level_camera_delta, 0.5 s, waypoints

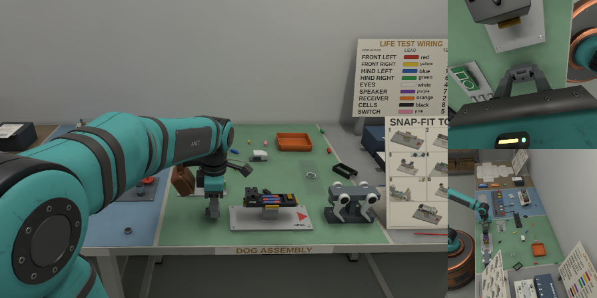R -23 578 714, 0 100 0, 2 0 -100, 41. Camera 616, 0 48 87, 100 0 0

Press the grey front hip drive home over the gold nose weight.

R580400499499500500494
